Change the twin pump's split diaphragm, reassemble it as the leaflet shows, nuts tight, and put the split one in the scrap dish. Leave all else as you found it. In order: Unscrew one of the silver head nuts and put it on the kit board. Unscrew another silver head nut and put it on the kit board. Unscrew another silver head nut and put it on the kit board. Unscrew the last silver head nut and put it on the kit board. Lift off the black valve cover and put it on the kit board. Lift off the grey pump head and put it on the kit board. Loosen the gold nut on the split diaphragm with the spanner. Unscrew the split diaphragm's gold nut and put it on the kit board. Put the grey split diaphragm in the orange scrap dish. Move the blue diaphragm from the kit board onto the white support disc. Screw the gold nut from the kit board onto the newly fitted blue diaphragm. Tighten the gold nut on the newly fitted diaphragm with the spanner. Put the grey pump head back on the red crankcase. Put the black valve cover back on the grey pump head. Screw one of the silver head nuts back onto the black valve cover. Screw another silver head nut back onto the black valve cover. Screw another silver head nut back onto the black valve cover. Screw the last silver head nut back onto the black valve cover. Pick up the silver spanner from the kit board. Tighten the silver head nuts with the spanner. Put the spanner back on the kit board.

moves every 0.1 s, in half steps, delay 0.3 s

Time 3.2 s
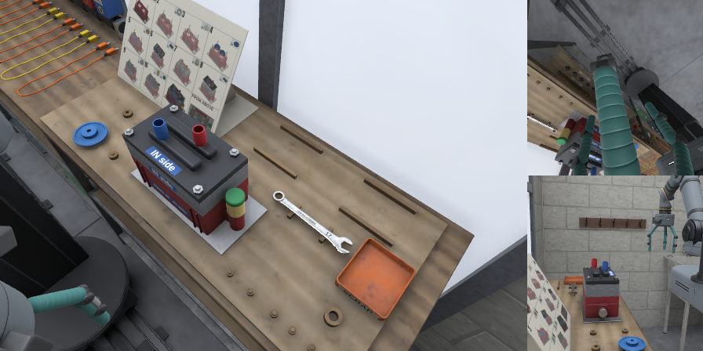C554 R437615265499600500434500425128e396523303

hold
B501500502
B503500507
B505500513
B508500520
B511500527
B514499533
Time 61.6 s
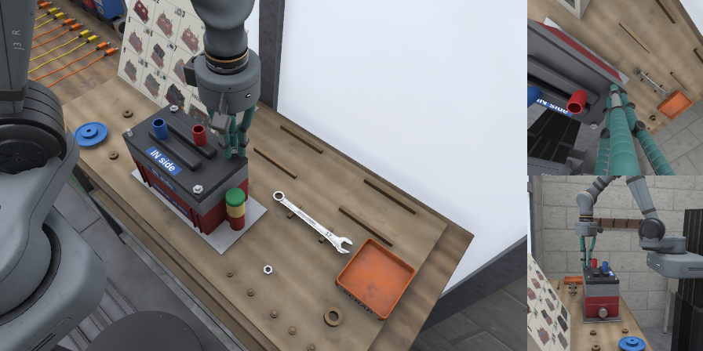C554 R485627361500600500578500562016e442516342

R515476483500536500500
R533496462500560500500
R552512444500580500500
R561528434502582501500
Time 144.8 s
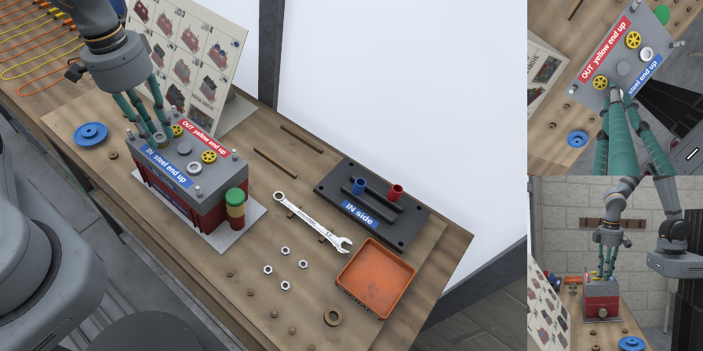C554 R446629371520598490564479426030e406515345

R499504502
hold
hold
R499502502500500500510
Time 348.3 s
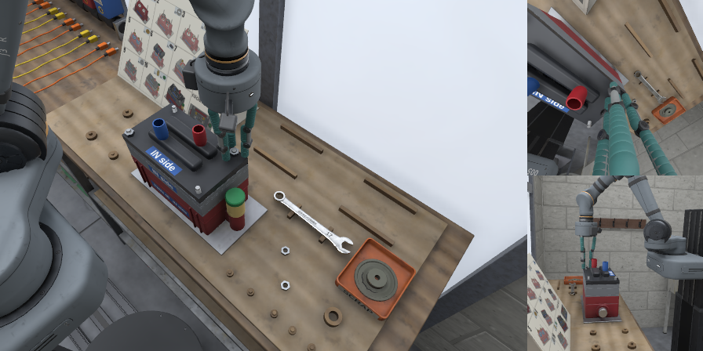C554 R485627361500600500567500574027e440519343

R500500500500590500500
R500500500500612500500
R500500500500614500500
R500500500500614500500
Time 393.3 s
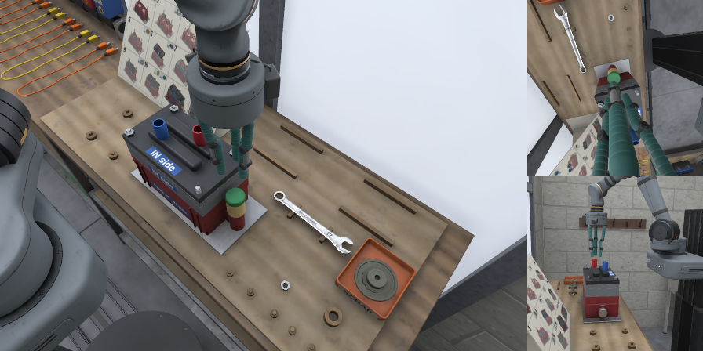C554 R488617340500600501485501401029e432518335

R551560433498450499500e561538471
R546566439498452499500
R543572442498450499500
R539578449500450497500
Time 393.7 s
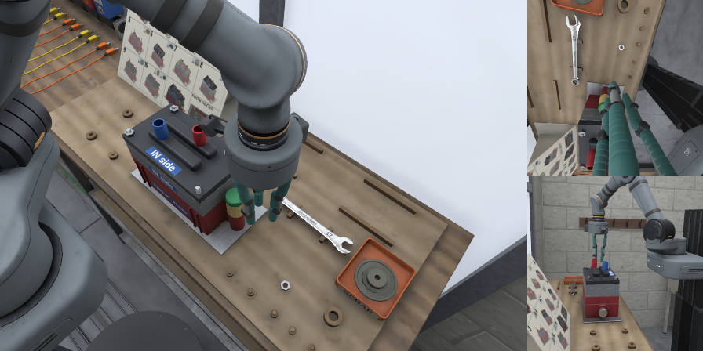C554 R500629324499600501522501403029e448523329

R534584458500454497500
R525584469497464497500
R515576483498476499500
R507558492
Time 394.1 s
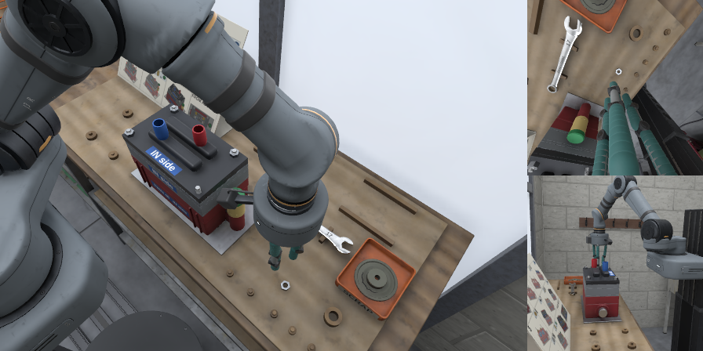C554 R509645312499600501556501417029e462533322

R504538498500498497500
R502518501
hold
hold
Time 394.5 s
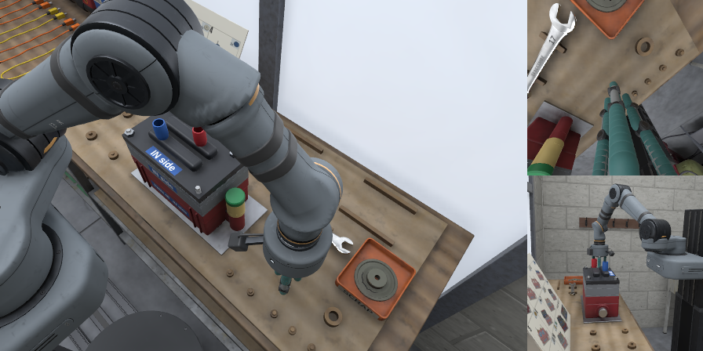C554 R512660308499600500568501427029e471543318

hold
hold
hold
hold
R500518500500502500500
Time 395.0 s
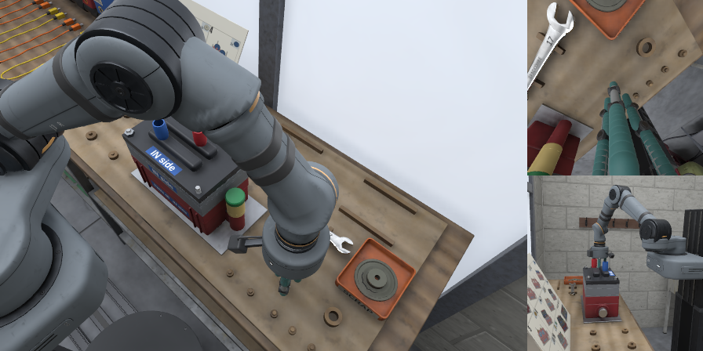C554 R512662308500600500568500427029e472545318

R500534500500506500500
R500536500
R500528500500502500500
R498516499
hold
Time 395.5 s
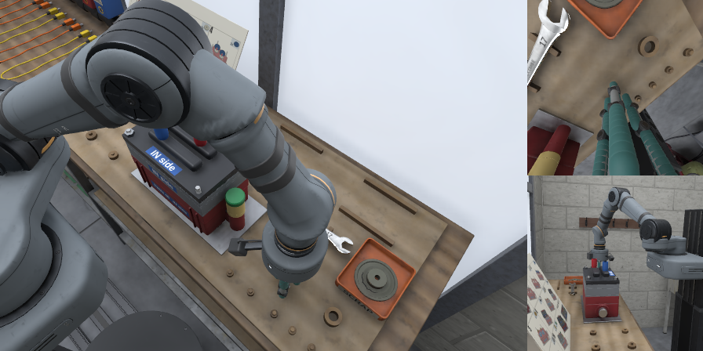C554 R511666308500600500566500425029e473547318

hold
R500502500500500500471
hold
hold
hold
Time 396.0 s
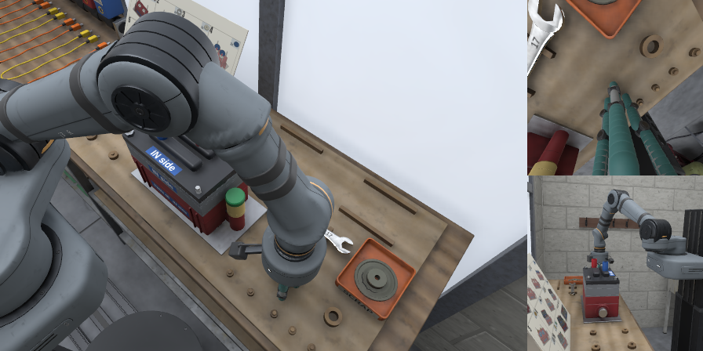C554 R511669308500600500566500425029e475550317

hold
hold
hold
hold
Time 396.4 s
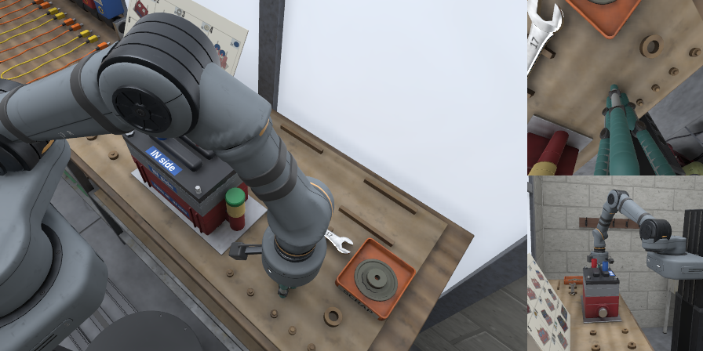C554 R511669308500600500566500425016e475550317

hold
hold
R500478500
R499454502
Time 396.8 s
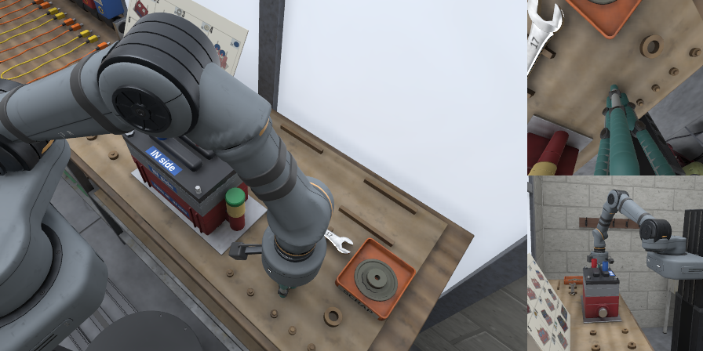C554 R511669308500600500566500425016e475550317

R495430503500490500500
R488412508500478500500e454444513
R473406519499462502500e445440520
R459408528499450502500e436438524
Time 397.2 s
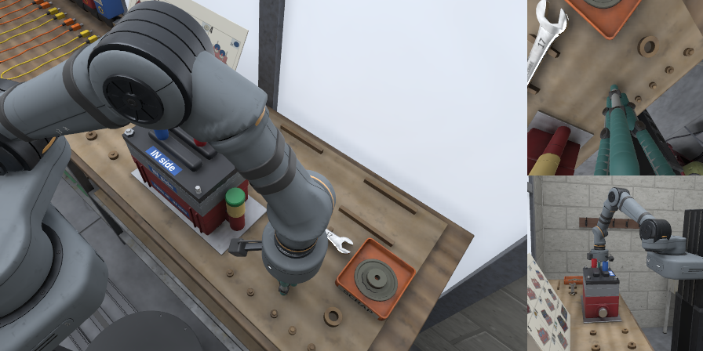C554 R511665308500600500566500425015e473546318

R450414536499446502500e432444526
R444420539500446503500
R438426544500444503500
R433430545500444503500
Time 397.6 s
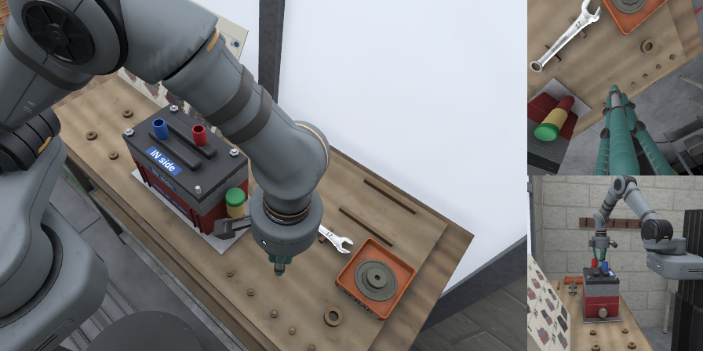C554 R506645312501600500583499445015e460533322

R431436548499442502500
R428440551499440502500
R424444553499436504500
R425452551499432504500
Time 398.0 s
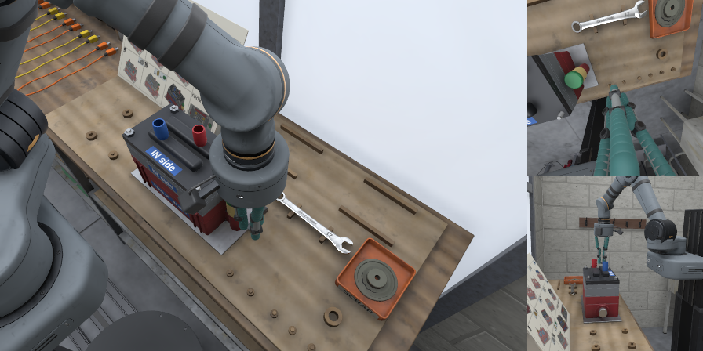C554 R493628321501600500599499483015e443522327

R436470545500430503500
R450490536500438503500
R470508522500460503500
R488518511500482500500
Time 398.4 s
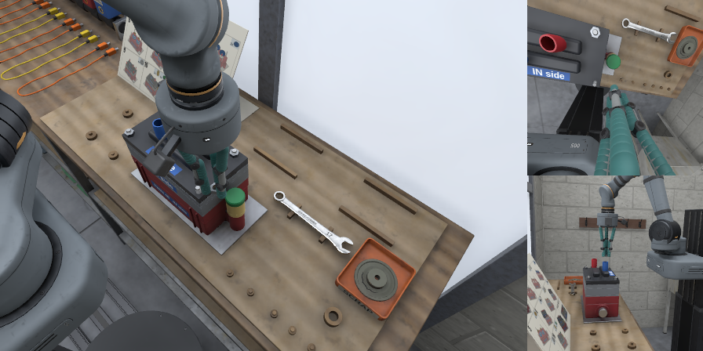C554 R477615333501600500595499531015e423515331

R497514503
hold
hold
R500500500
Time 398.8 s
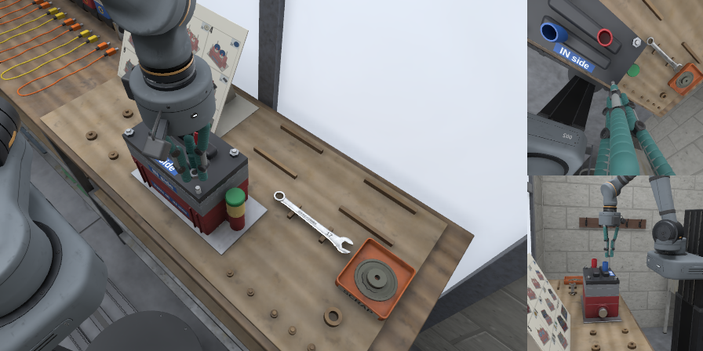C554 R470616338500600500580500560015e418515332

hold
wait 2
R499514502
R500528503
R500532503
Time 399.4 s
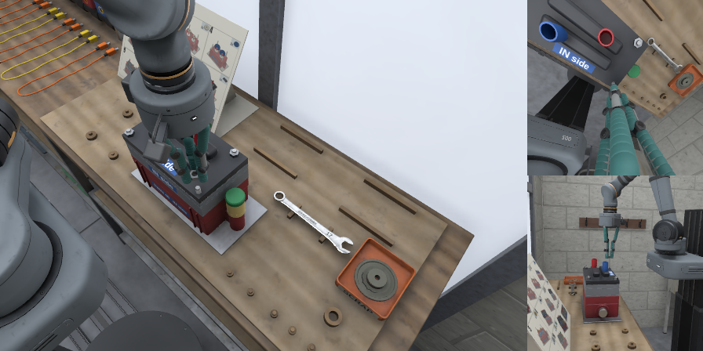C554 R470616338501600500580500560015e418515332

R499528502
R498524499500500500500
R498518499
R500514500
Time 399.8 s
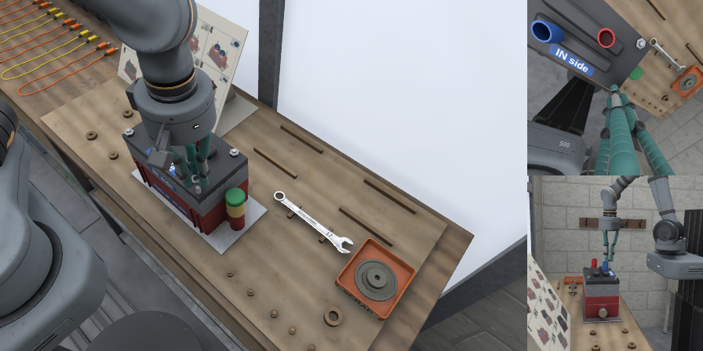C554 R470621338500600500580500560015e420515332

R502512501
hold
hold
hold
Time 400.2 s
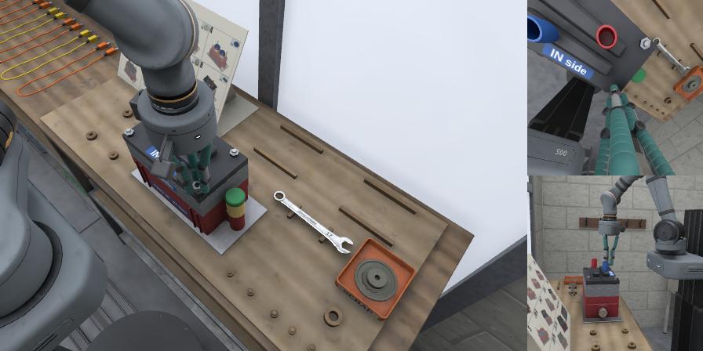C554 R470626338500600500580500560015e422516332

R500502500
R500506500
R500506500
R500504500
R500502500500508500500
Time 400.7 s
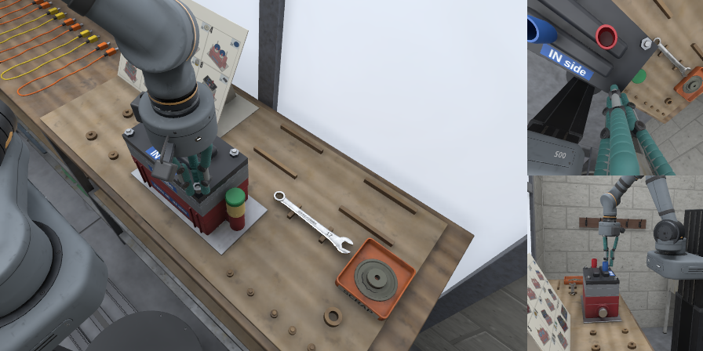C554 R470627338500600500580500560015e423517332

R500502500500518500500
R500502500500534500500
R500502500500552500500
R500502500502580501500
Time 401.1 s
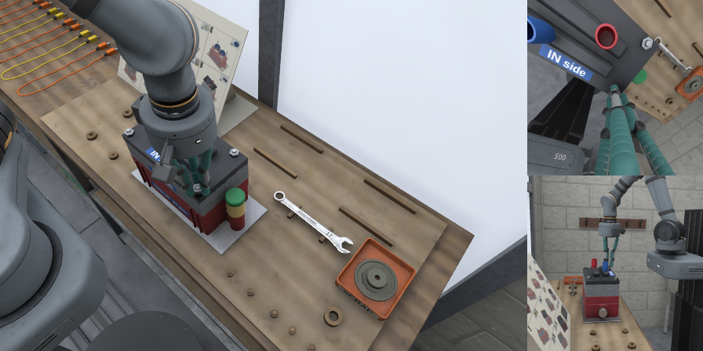C554 R470627338500600500582500558015e423517332

R500502500502604501506
R500502500502614501500e500504497
R500502500502616501500
R500502500500616500500
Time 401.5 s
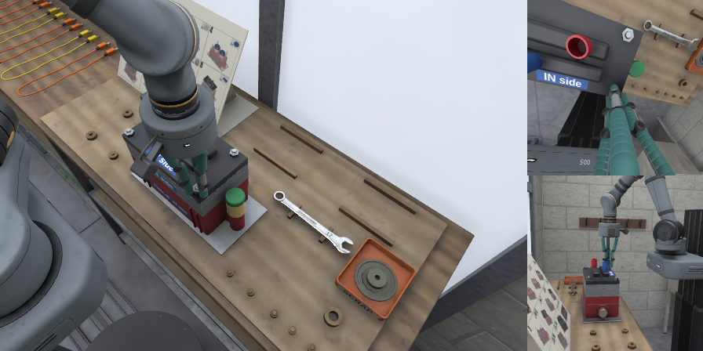C554 R470627338500600500598500521015e424517333

R500502500500616500500
R500502500501616498500
R500502500501616498500
R500502500502616501500
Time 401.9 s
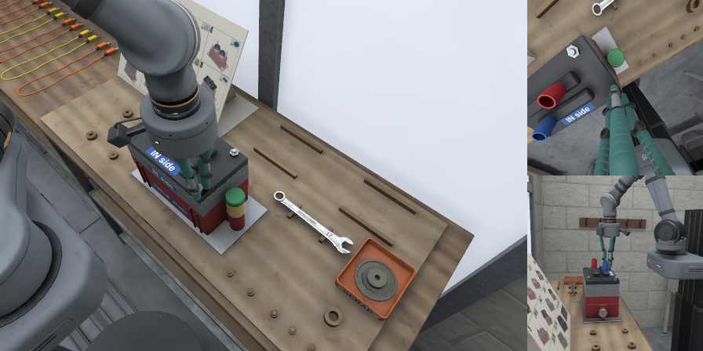C554 R470628338500600500579500439016e424517333

R500502500502618501500
R500502500501618498500
R500502500501616498500
R500502500502616501500
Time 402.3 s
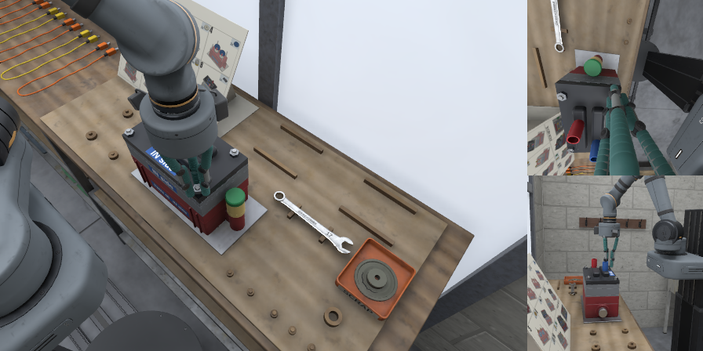C554 R470628338500600500503500400016e424516333

R500502500502616501500
R500502500500616500500e497504497
R500502500500616500500
R500502500501616498500
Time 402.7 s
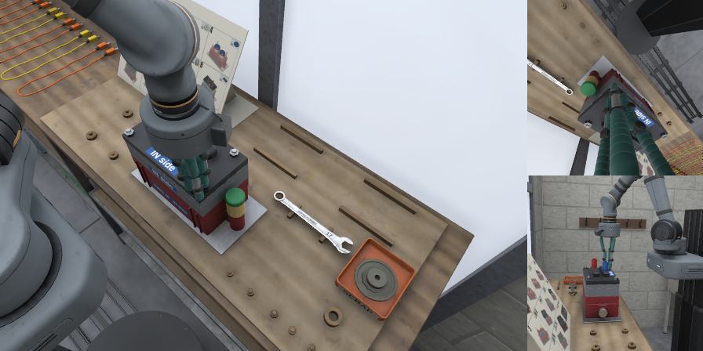C554 R470628338500600500424500435016e424516333

R500502500500618500500
R500502500500616500500
R500502500500616500500
R500502500502616501500
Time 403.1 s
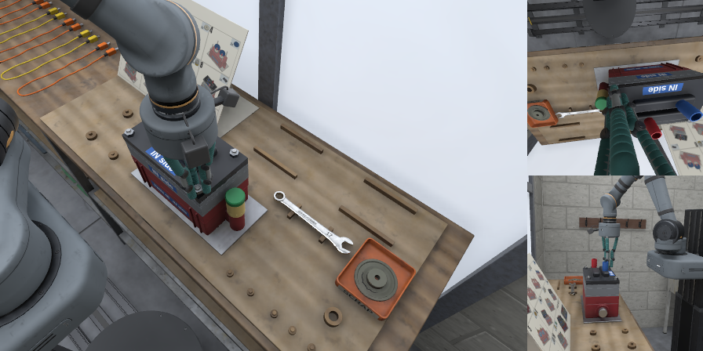C554 R470628338500600500402500517016e424516333

R500502500502608501500
R500502500500566500500
R500502500500524500500
hold
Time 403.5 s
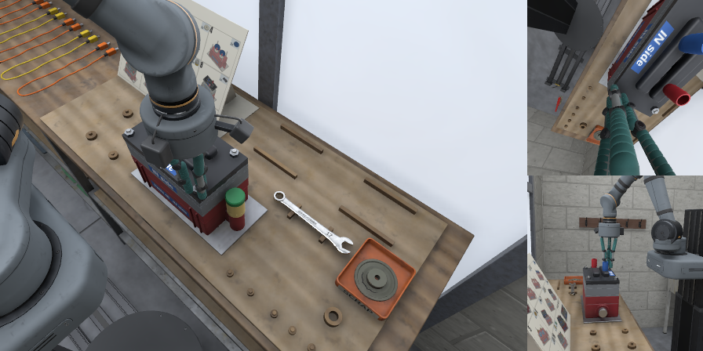C554 R470628338500600500451500587016e425516333

hold
R500502500500490500511
R500500500500474500500
R500496500500436500500
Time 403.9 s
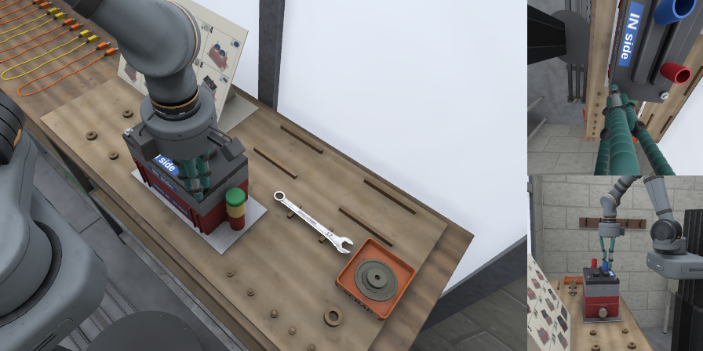C554 R470628338500600500479500598016e425516333

R500492500500400500500
R500496500500384500500e494504498
R502500501498382499500
R500500500498382499500
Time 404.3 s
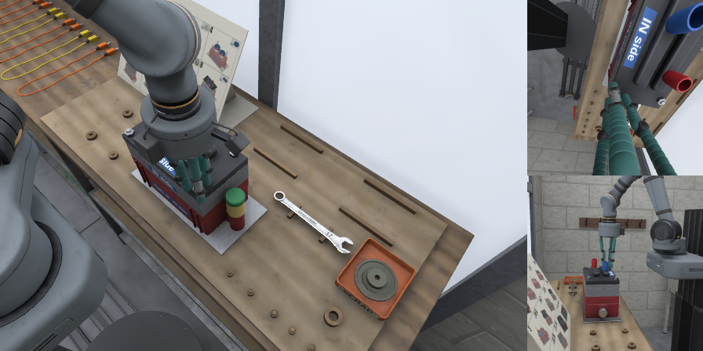C554 R470628338500600500456500590027e425516333

R500498500500382500500
R500500500500380500500
R500500500500382500500
R500500500500382500500
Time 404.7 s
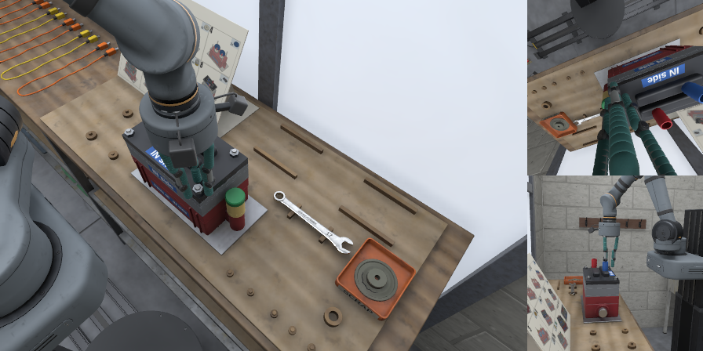C554 R470627338500600500403500523027e424516333

R500500500500384500500
R500500500498382499500
R500500500498382499500e497506497
R500500500499382502500
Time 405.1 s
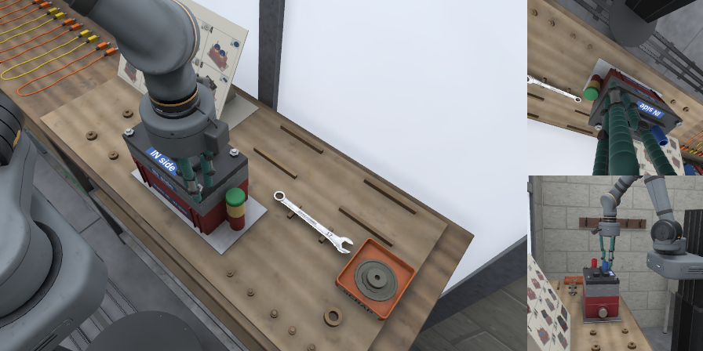C554 R470627338500600500422500438027e424516333

R498500499499384502500
R502502501500382500500
R502502501500382500500
R500500500500382500500
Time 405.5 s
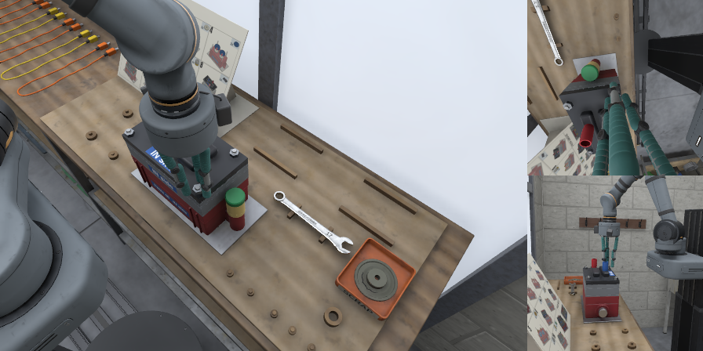C554 R469627338500600500500500400027e423516332

R498498499500382500500
R500500500498382499500
R500500500498382499500e495508496
R500500500500382500500
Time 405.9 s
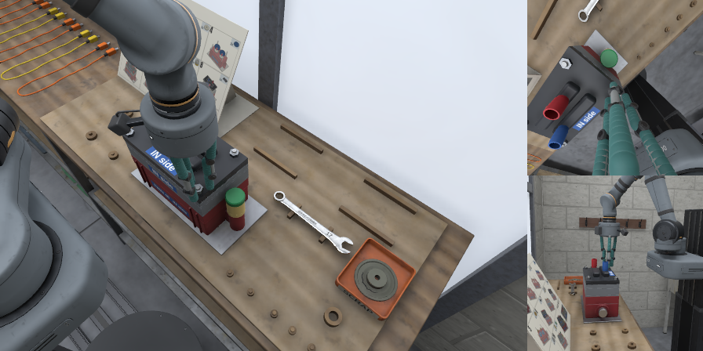C554 R470627338500600500578500437027e424516333

R498500499500388500500
R500502500498416499500
R502504501497444500485
R500504500499468502500
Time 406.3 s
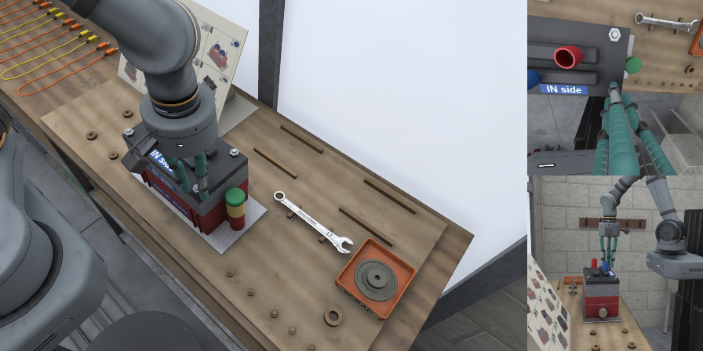C554 R470627338500600500597500523027e423517332

R500502500500492500500
R500502500501540498500
R500500500501588498500
R500500500500610500500
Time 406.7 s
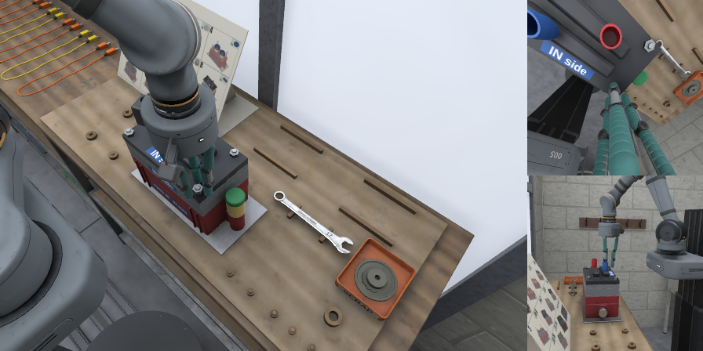C554 R470628338499600500576501565022e424517332

R500500500502616501500
R500500500502616501500
R500500500502614501500
R500500500500614500500
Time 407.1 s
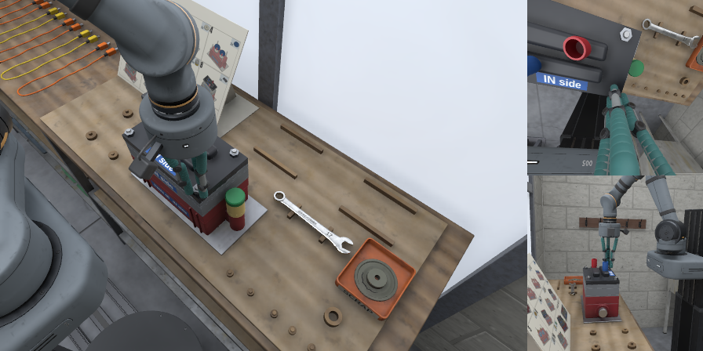C554 R470628338500600500599500517016e423517332

R500500500500616500500
R500500500503614500500
R500500500503614500500
R500500500500616500500e497504497
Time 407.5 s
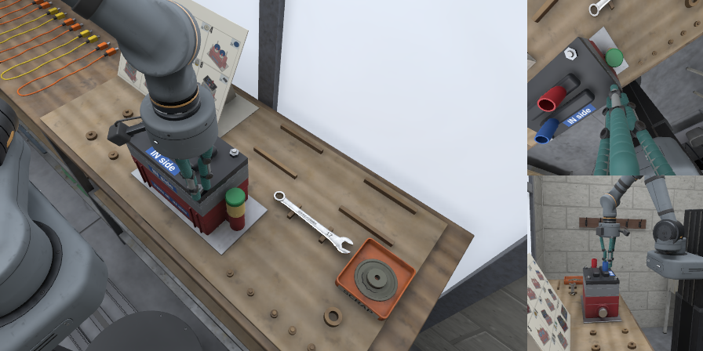C554 R470628338500600499576500435016e424517333

R500500500500616500500
R500500500501614498500
R500500500500614500500
R500500500500616500500
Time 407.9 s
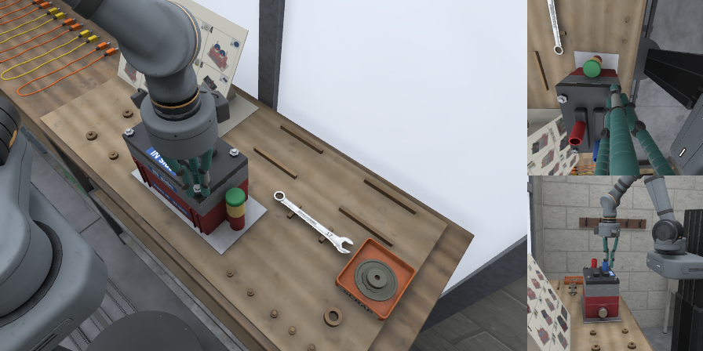C554 R470628338499600500498500400016e424517333

R500500500501616498500
R500500500501614498500
R500500500502614501500
R500500500502614501500
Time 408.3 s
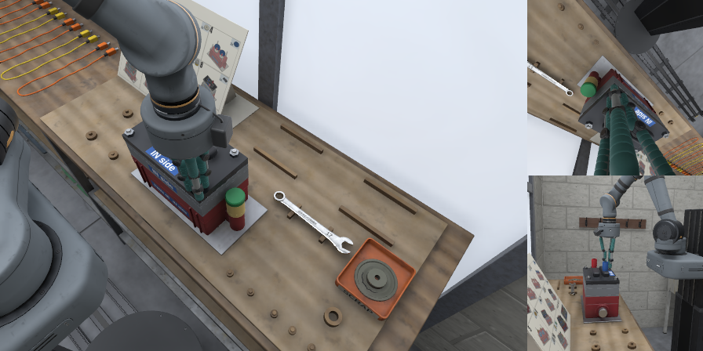C554 R470628338500600500423499437016e424516333

R500500500500616500500
R500500500500616500500
R500500500500614500500
R500500500500614500500e496504499
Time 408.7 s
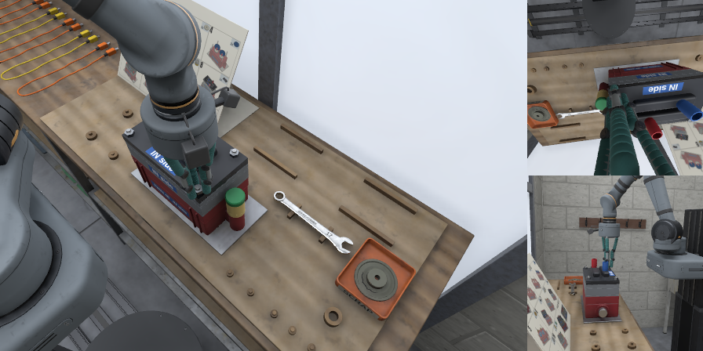C554 R470628338500600500402500518016e425516333

R500500500501606498500
R500500500501566498500
R500500500500524500500
hold
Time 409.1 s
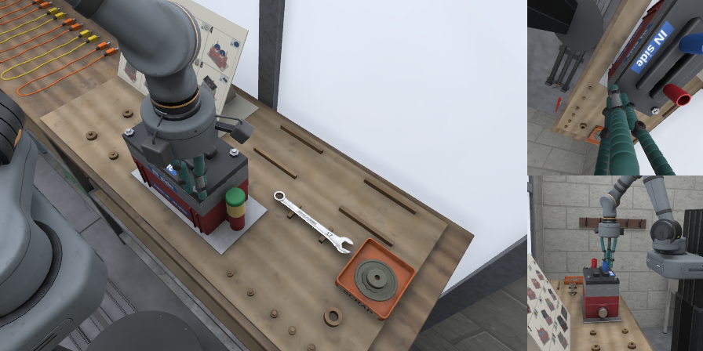C554 R470628338500600500451500587016e425516333

hold
R500500500500490500511
R500498500500474500500
R500496500500436500500
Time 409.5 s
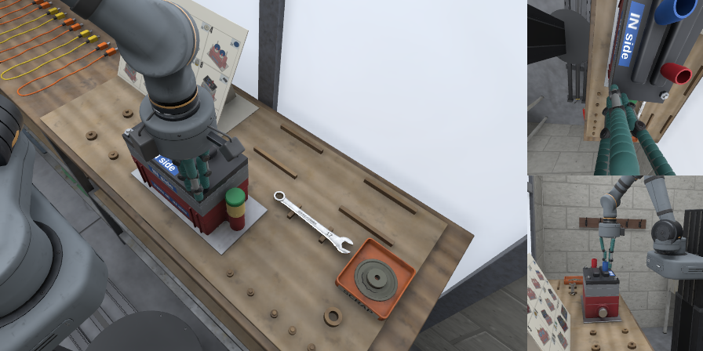C554 R470628338500600500479500598016e424516333

R500496500499400502500
R500498500499386502500
R502500501500382500500
R500500500500384500500
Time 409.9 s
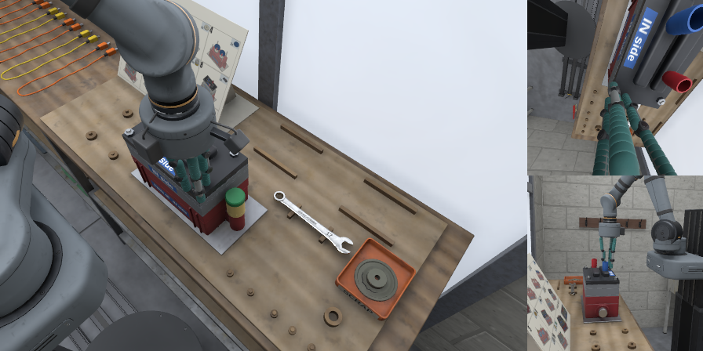C554 R470628338500600500455500589027e424516333

R500500500500382500500
R500500500500382500500e495504496
R500500500500380500500
R498500499500382500500
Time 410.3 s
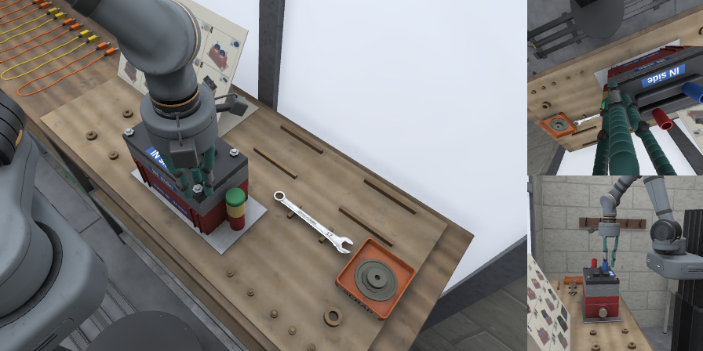C554 R470627338500600500403500523027e424516333

R500500500498382499500
R502500501498382499500
R500500500500382500500
R498500499500382500500
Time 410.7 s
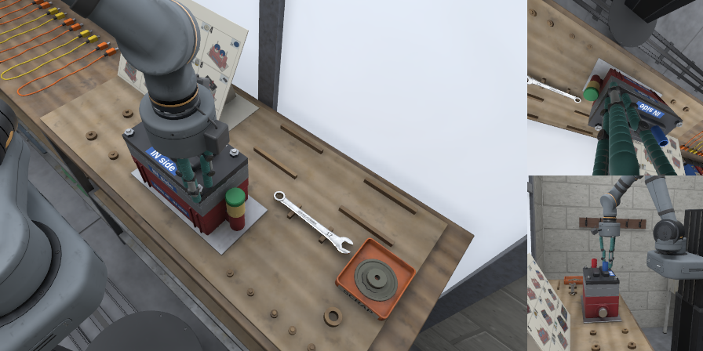C554 R469627338500600500422500438027e424516333

R500500500500382500500
R500500500499384502500
R500500500499382502500e500508497
R500500500500382500500
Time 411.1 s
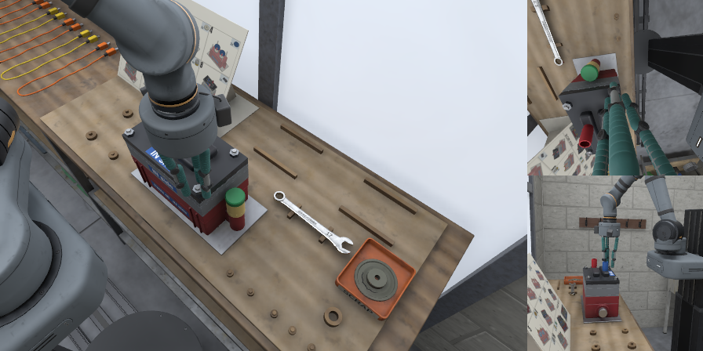C554 R469627338500600500500500400027e424516333

R498500499498382499500
R501500498498382499500
R503500500500382500500
R500500500500382500500
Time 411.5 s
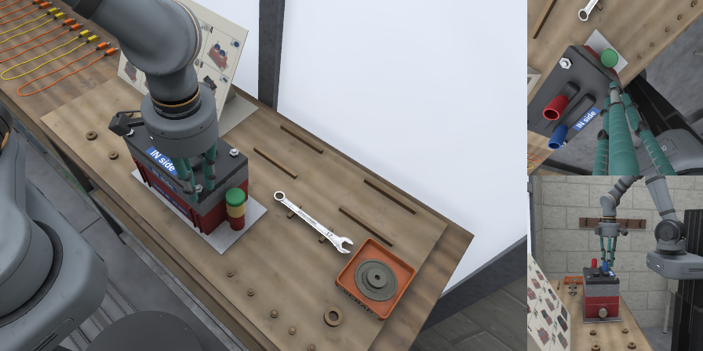C554 R469627338499600500578501438027e423517332

R500500500500388500500
R500502500498416499500
R502504501498444499485
R500504500500468500500
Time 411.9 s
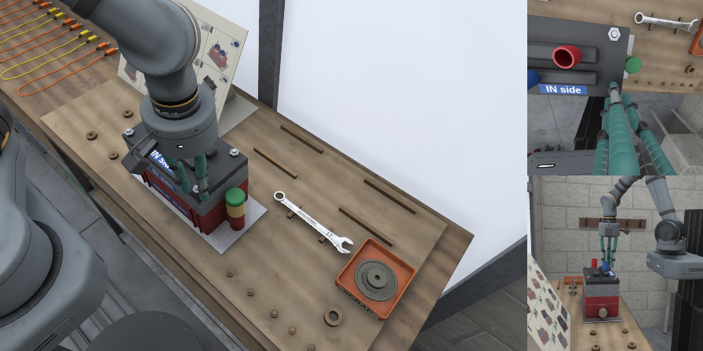C554 R470627338500600500597500523027e423517332

R500502500500490500500
R500502500500540500500
R500500500500590500500
R500500500502612501500
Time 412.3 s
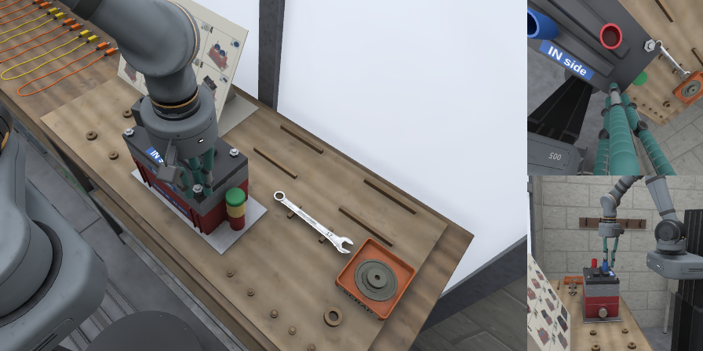C554 R470628338500600500576500565020e424517332

R500500500502616501500
R500500500500616500500
R500500500500614500500
R500500500502614501500e498504496
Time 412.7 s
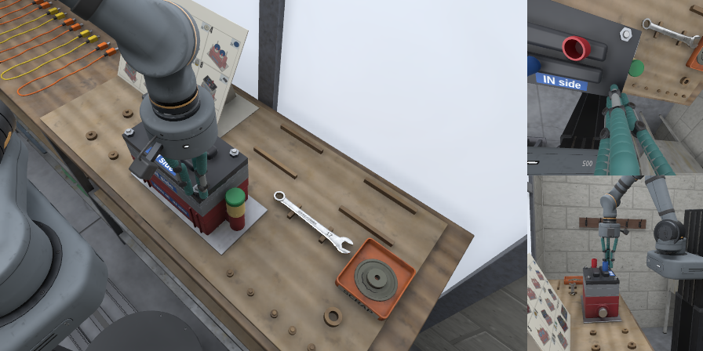C554 R470628338500600500599500516016e424517332

R500500500503614500500
R500500500501614498500
R500500500500614500500
R500500500500614500500
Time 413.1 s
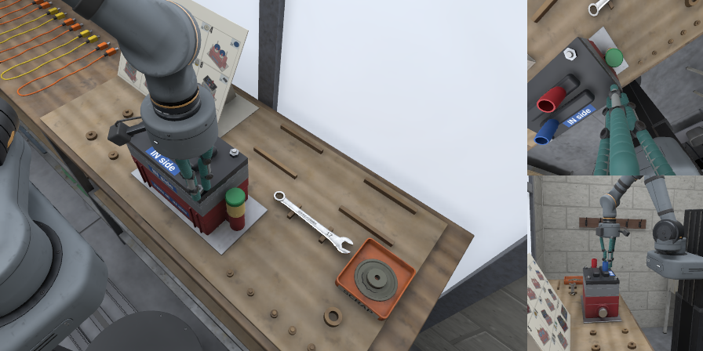C554 R470628338499600500575500434016e424517332

R500500500500614500500
R500500500500616500500
R500500500501616498500
R500500500501614498500
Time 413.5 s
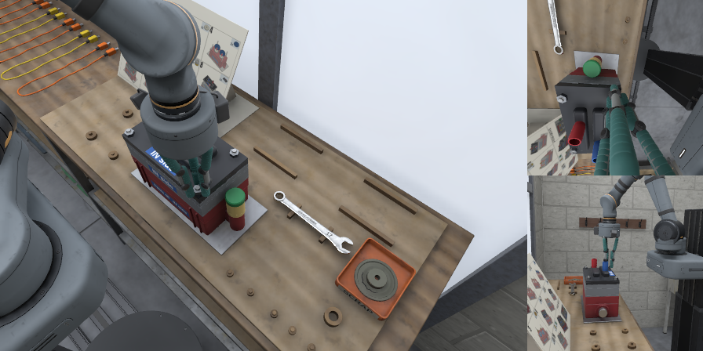C554 R470628338500600500499500400016e424517333

R500500500503616500500
R500500500502614501500
R500500500500614500500
R500500500500614500500e498506499
